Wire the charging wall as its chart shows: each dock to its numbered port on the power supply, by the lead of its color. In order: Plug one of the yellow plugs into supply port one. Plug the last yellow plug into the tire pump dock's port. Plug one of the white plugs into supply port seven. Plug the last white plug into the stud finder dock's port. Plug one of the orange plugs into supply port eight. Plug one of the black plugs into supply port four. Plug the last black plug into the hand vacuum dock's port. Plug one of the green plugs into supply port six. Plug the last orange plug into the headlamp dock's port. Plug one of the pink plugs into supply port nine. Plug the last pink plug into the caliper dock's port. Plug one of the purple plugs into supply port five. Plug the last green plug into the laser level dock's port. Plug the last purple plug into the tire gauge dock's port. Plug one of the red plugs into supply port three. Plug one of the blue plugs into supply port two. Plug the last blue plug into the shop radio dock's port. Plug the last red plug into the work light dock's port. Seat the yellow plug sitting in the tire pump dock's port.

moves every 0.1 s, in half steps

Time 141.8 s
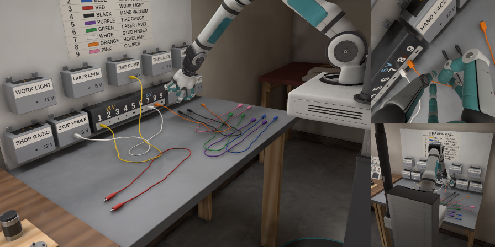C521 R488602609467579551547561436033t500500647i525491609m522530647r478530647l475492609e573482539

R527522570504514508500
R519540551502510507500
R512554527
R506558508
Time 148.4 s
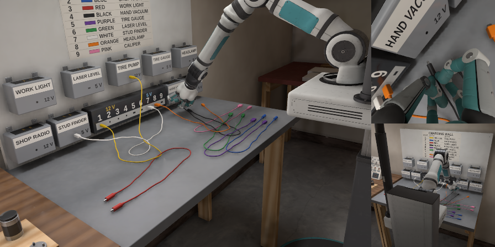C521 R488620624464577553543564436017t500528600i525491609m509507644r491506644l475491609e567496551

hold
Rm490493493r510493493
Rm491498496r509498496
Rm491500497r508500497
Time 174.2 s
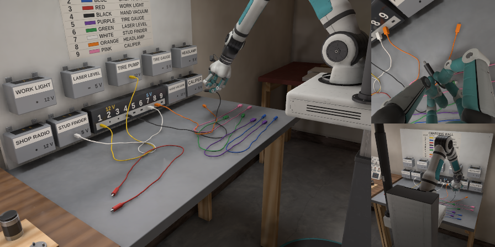C521 R524599607458589517579545459015t500528600i525491609m508502639r491503641l475491608e594469543

B518542500
B521550499
B523555499
R501498498 B523556500
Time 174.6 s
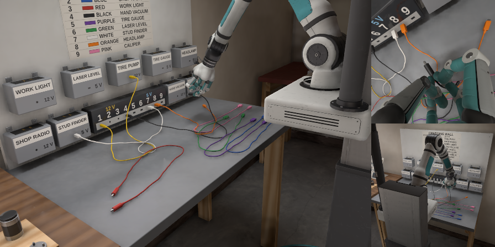C521 R506599598458589517579545459015t500528600i525491609m508502639r491503641l475491608e574469532

B523554500
B521550500
B518543500
B514533499
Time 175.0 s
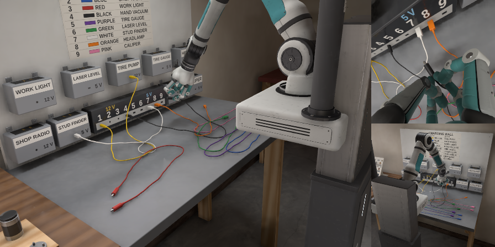C521 R481599585459589517579545459014t500528600i525491609m508502639r491504641l475491608e552469521

B509522499
B504510500
hold
hold
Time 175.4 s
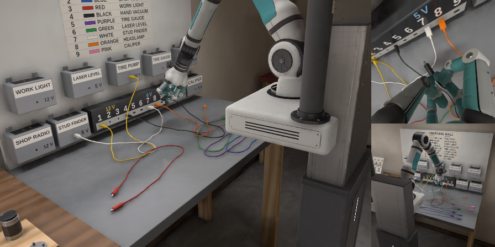C521 R476599582459589517579545459015t500528600i525491609m508502639r491504641l475491608e547469518

hold
hold
hold
hold
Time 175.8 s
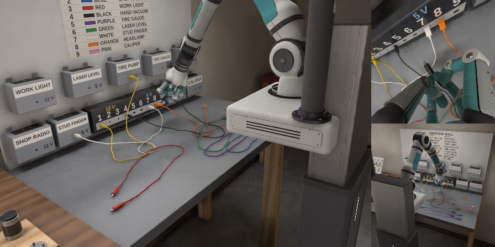C521 R476599582458589517579545459015t500528600i525491609m508502639r491504641l475491608e547469518

hold
R520486515501504503500
R538472532503508503500
R558466547505510504500
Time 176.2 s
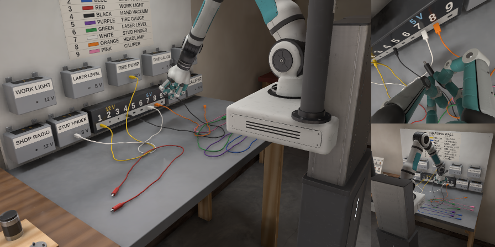C521 R480597586458589520577546457015t500528600i525491609m508502639r491504641l475491608e550467517

R571468560506514502500
R577476566506516502500
R578486568504516501500
R580498571502516501500
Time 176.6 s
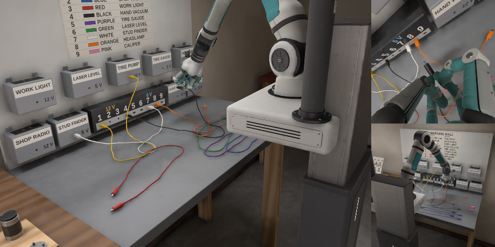C521 R494592598458587527572549451015t500528600i525491609m508502639r491504641l475491608e557466519

R578508570502516501500
R569518572502514501500
R556526572503512499500
R529540571503510499500
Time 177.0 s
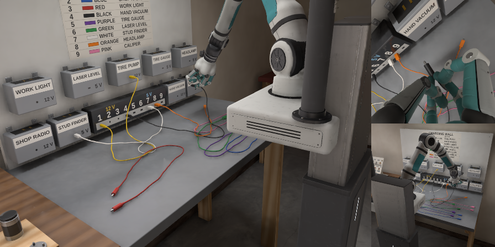C521 R510594614461587532566550444015t500528600i525491609m508502639r491504641l475491608e560470528

R499550567500508500500
R471556556500504500500
R456554544
R449548538
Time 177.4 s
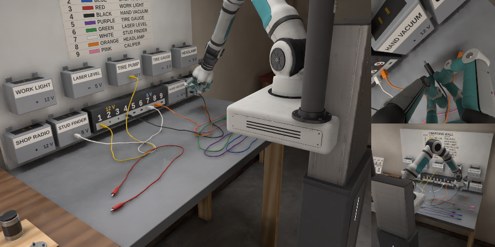C521 R506608630463587533564550441015t500528600i525491609m508502639r491504641l475491608e555482541

R453540535504500501500
R458526530
R466514525
R481504513
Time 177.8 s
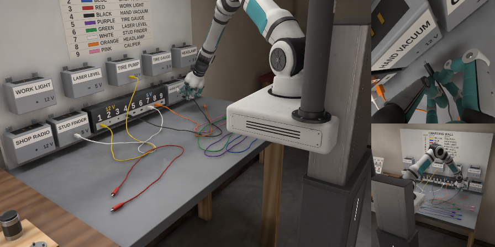C521 R497615637463586534564551442015t500528600i525491609m508502639r491504641l475491608e550491547

R495500503
hold
hold
hold
hold
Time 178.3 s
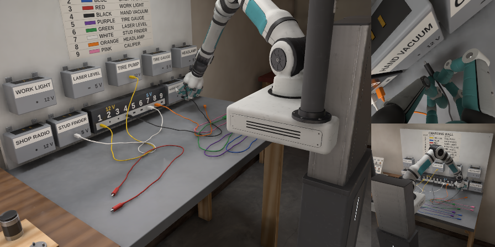C521 R496615638463586534563551442015t500528600i525491609m508502639r491504641l475491608e549492547

R499498497
hold
hold
hold
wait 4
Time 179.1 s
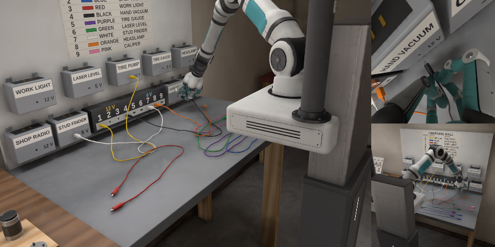C521 R496615638463586534564551442015t500528600i525491609m508502639r491504641l475491608e549492547

hold
R495494503503504503500
R489494509505504504500
R489496509503502503500
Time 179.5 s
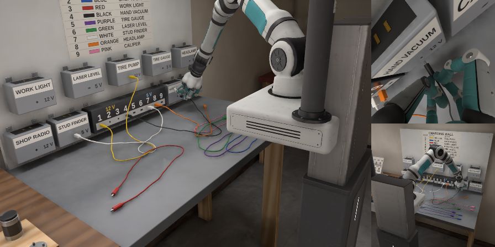C521 R494614639462585537562553442014t500528600i525491609m508502639r491504641l475491608e549492547

R491496508
R494496506
R495498503
R497500501
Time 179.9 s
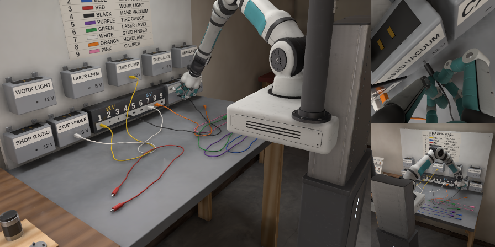C521 R492614640461584537561554442015t500528600i525491609m508502639r491504641l475491608e548493548

R497498503
R497498503
R495496503
R495494503
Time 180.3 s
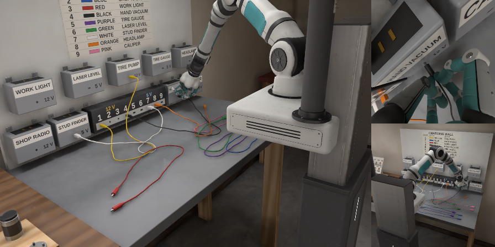C521 R492614641461585537561553442015t500528600i525491609m508504640r491505641l475491608e548494548

R494494504
R494496504
hold
hold
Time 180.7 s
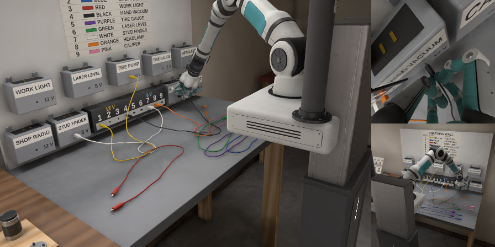C521 R491614641462585537561553441016t500528600i525491609m509505641r492506642l475491608e547494548

R494494506
R491492508
R491490508
R490490505
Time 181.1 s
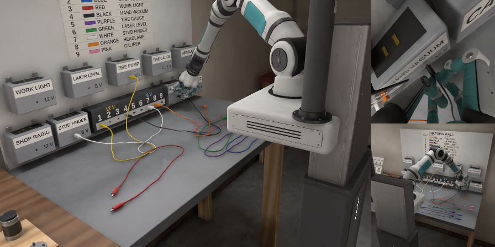C521 R491613642462585537561553441018t500528600i525491609m509507642r492508643l475491608e547495548

R490494505
R489496507m491494494r508493494
R489498507
R491498509
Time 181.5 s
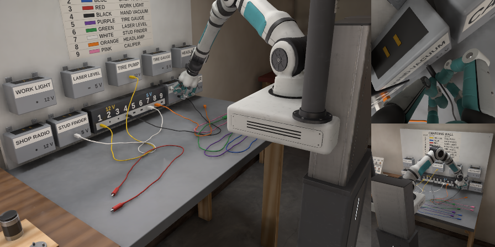C521 R490613642462585536561553441019t500528600i525491609m509508642r492509643l475491608e547495548

R490494511
hold
R494492506
R493492508
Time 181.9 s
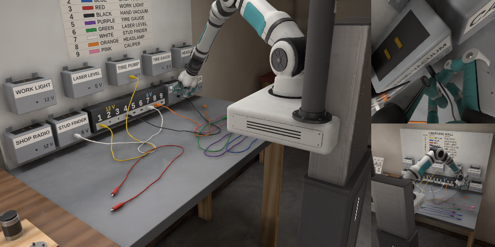C521 R489613643462585536561553441019t500528600i525491609m509508642r491509643l475491608e547495549

R495492509
R495496509
hold
R494498506
R492496506
hold
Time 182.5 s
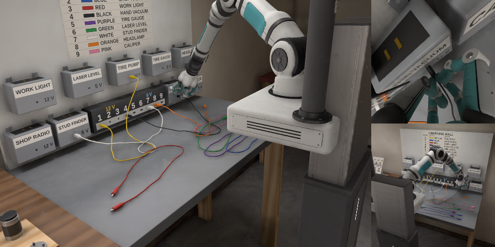C521 R489613643462585536561553441019t500528600i525491609m508509642r491510643l475491608e547496549

hold
Rm503505500r497505500
hold
Rm503505500r497505500
Rm504505500r495504499
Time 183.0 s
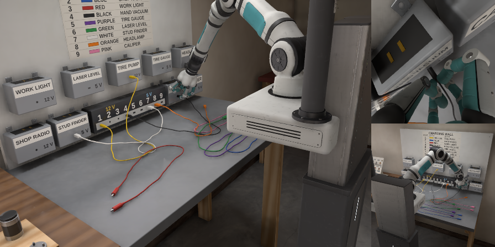C521 R488613644462585537561553441026t500528600i525491609m511513642r489515643l475491608e546496549

Rm504505499r494503499
Rm504504499r493503499
Rm503503501r497502501
Rm499499502r503498501
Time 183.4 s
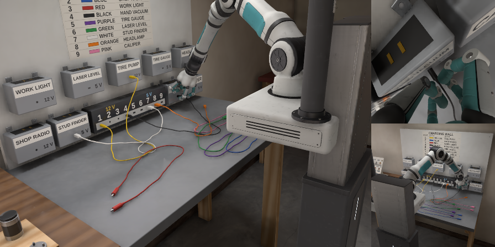C521 R488613644461584537561554442035t500528600i525491609m515517641r483518642l475491608e546496549

Rm496496501r506497501
Rm495496501
Rm497498501r504497501
Rm499500502r504496501
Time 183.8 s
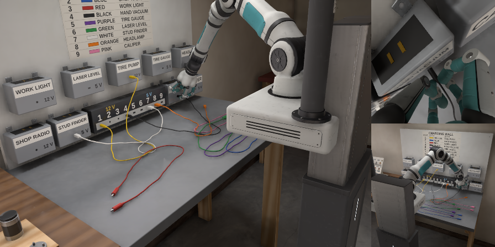C521 R488613644461584537561554442029t500528600i525491609m512515643r487516644l475491608e546496549

R503494499m498500502r505496500
R508484494m497499501r505496500
R515474486m496499501r505497500
R529466476m499501502r504499501
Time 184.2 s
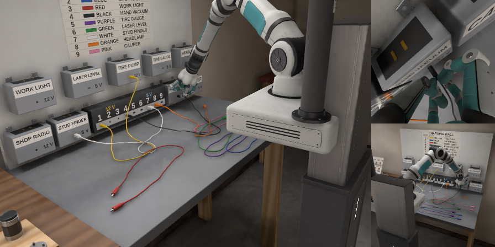C521 R490610643461584537561554442025t500528600i525491609m509515645r491513645l475491608e548493547

R541464467m502502501r498502502
R547466461r496503501
R547472461
R538480468
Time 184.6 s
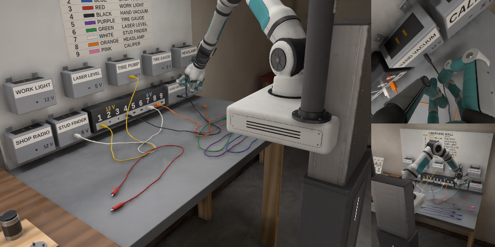C521 R499603635461584538561554442028t500528600i525491609m511516646r489515646l475491608e553483541

R527488477m501500500
R515494488
hold
R501500496
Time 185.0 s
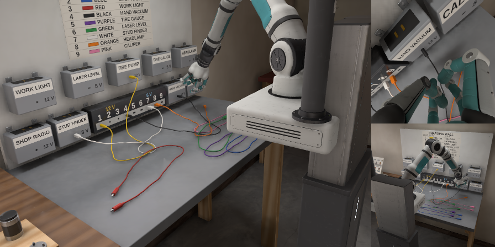C521 R503601632461584537561554442029t500528600i525491609m512516646r489516647l475491608e555480539

hold
Rt500497514m500500492r500500492
Rt500481540m502503470r497503470
Rt500474544m504505467r496505467
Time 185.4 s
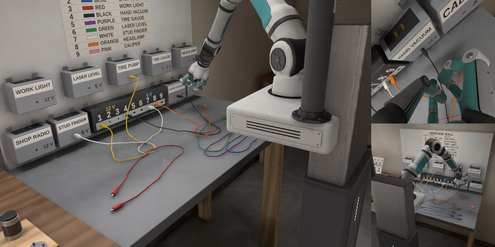C521 R503602632461584537561554442024t500525615i525491609m510514637r490514637l475491608e555480539

Rt500478529r495507475
Rt500484515
Rt500493505m502504497r498504497
Rt500496503m501502496r499502496
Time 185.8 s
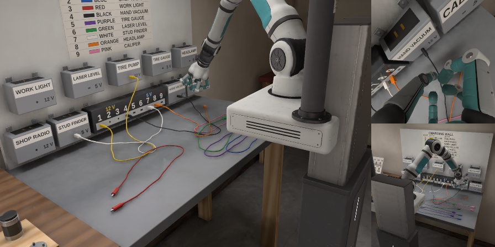C521 R503602632461584537561554442020t500503644i525491609m515520612r485520612l475491608e555480539

Rr499501496
hold
Ri495502502l505502502
hold
Ri495502502l505502502
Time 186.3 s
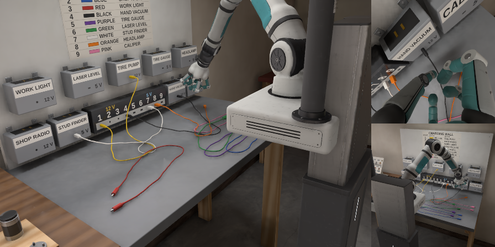C521 R503602632461584537561554442020t500500646i523492610m516522609r484522608l478493610e555480539

Ri495502502l505502502
Ri495502501l505502501
Ri495502501l505502501
Ri495501502l505501502
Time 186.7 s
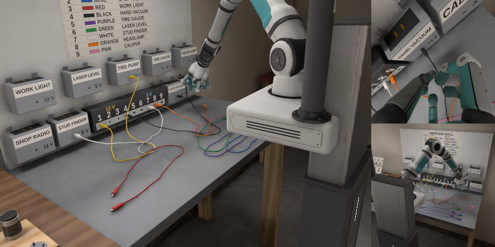C521 R503602632461584537561554442020t500500646i518494612m516522609r484522608l482494612e555480539

hold
Ri498500503l501500503
Ri500500504l500500504
Ri501500504l499500504
Ri501500504l499500504
Ri501500504l499500504
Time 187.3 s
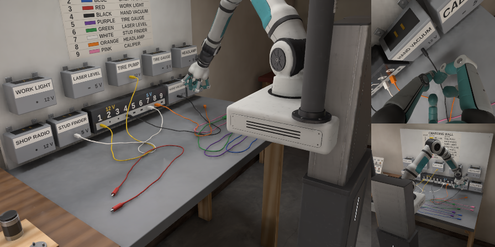C521 R503602632461584537561554442020t500500646i515495618m516522609r484522608l485495618e555480539

R501498496500502500500i501500504l499500504
R498498487499506504500i501500504l499500504
R494498475499512508500i501500504l499500504
R489496463499520510500i502500504l499499504
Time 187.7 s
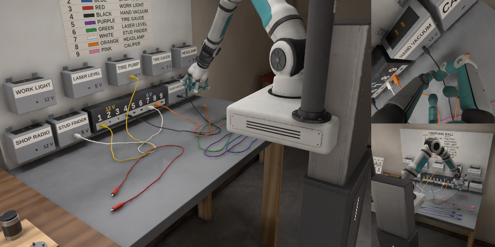C521 R502602629461583539555555437020t500500646i516495624m516522609r484522608l483495623e555479537

R486498453499524510500i502499504l498499504
R485498444497528508500i502499504l498499504
R483498437494532506500i502499504l498500504
R481498437494532504500i502499504l498500504
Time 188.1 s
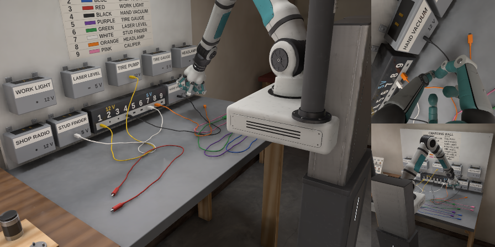C521 R498601616465582545536556425020t500500646i519494628m516522609r484522608l481494628e552474530

R482502439497530503500i502499504l498499504
R485500451497524503500i502499504l498499504
R491500465497518503500i502499504l498499504
R498502480i502499504l498499504
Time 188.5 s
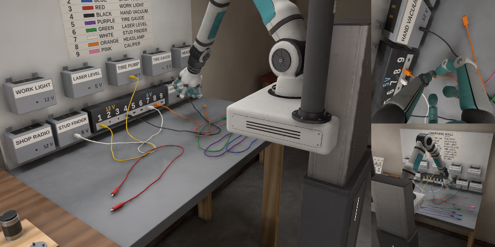C521 R495601607472583549521555419020t500500646i521493633m516522609r484522608l479493633e549471524

Ri503499504l497499504
Ri503499504l497499504
Ri503499504l497499504
R503498499i503499503l497499503
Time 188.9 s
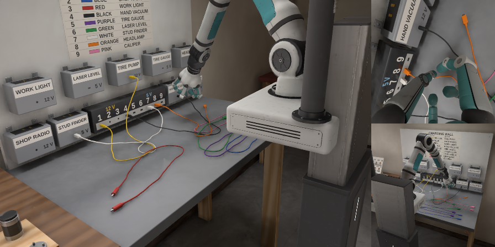C521 R495602607472583548522555419020t500500646i525491638m516522609r484522608l475492638e549471523

Ri503499503l497499503
Ri503499503l497499503 B499498500
Ri503499503l497499503 B496490500
Ri503499503l497499503 B492480500
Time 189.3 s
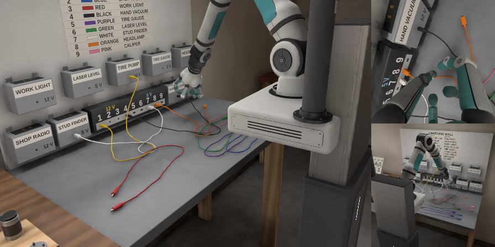C521 R497602608472583549522555419020t500500646i528490642m516522609r484522608l472491642e551471524

Ri504499503l496499503 B487470500
Ri504499503l496499503 B483461500
Ri504499503l496499503 B481455500
Ri504499503l496499503 B480451500
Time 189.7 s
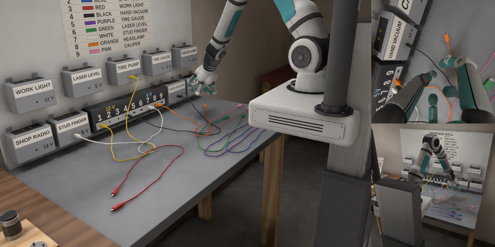C521 R515601617472583548521555419020t500500646i533489645m516522609r484522608l467489645e567471532

B479449500
B479449500
B480452500
B482458500
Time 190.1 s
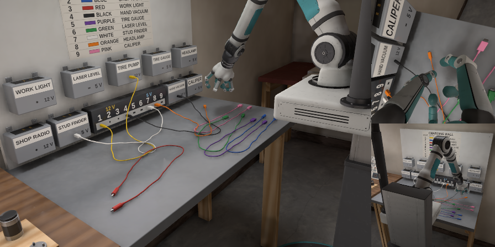C521 R536602629471583548522555419020t500500646i535488647m516522609r484522608l465489647e588471544

B485465500
B489473500
B493483500
B497493500
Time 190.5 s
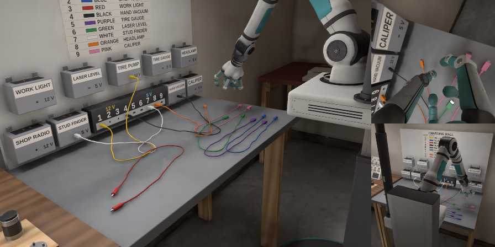C521 R546602634471583548521555419020t500500646i535488647m516522609r484522608l465489647e599471550

hold
hold
hold
hold
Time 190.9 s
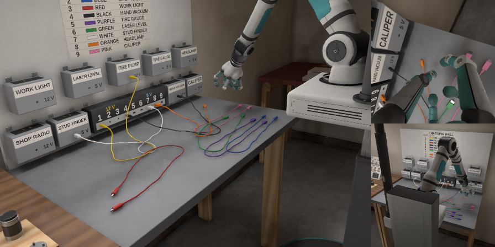C521 R545602633472583548522555419020t500500646i535488647m516522609r484522608l465489647e600471550

R501498485500508500500
R495500471500518500500
R491500459500526500500
R487500451500532500500
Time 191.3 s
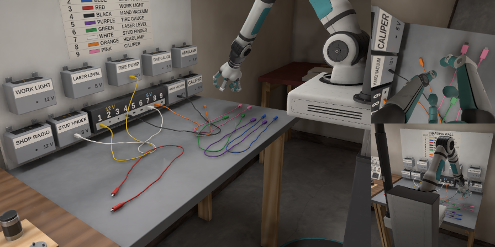C521 R544602628478583551511555417020t500500646i535488647m516522609r484522608l465489647e598470547

R486502447499534497500
R488502447499536497500
R488502447497536497500
R487502449497536497500
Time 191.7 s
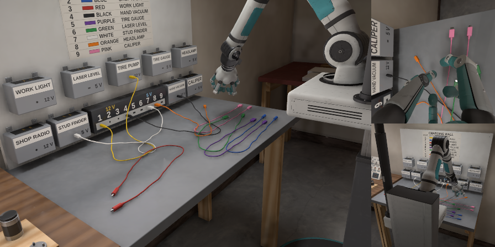C521 R541602615496584554487553416020t500500646i535488647m516522609r484522608l465489647e592469541

R489502452497534497500
R489502452495534496500
R488502454493536496500
R489502456493534496500
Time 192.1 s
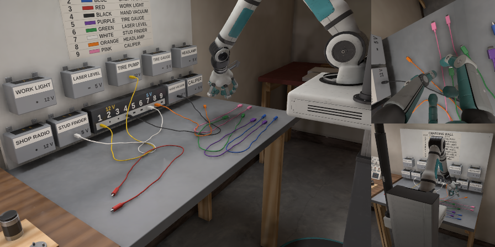C521 R538603605512586550466551421020t500500646i535488647m516522609r484522608l465489647e586471537

R491502459492534497500
R490504461491534497500
R491514463491532497500
R492532466491530497500
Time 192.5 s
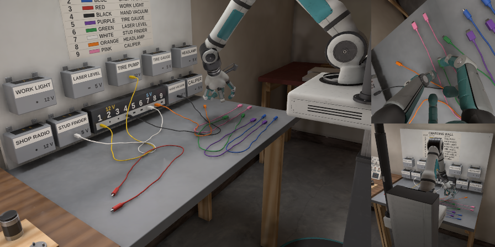C521 R536606595526588540448547429020t500500646i535488647m516522609r484522608l465489647e580474536

R495552477492520497500
R499566491496510499500
R503560497
R504542499499502502500
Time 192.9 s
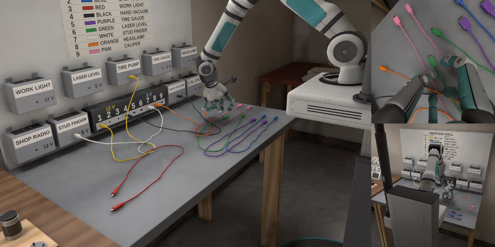C521 R536618593530589535444546432020t500500646i535488647m516522609r484522608l465489647e572482539

R503522499
R502510501
hold
hold
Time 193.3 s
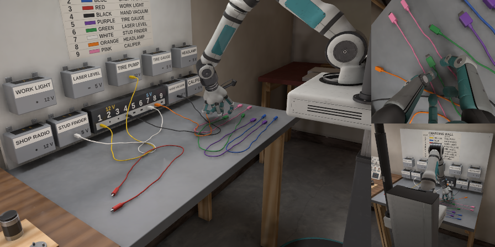C521 R536622593529589535443546432020t500500646i535488647m516522609r484522608l465489647e571484540

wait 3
R504498501
hold
R504498501
hold
hold
Rt500505495i493502500l507502500
Rt500516487i494502501l506502501
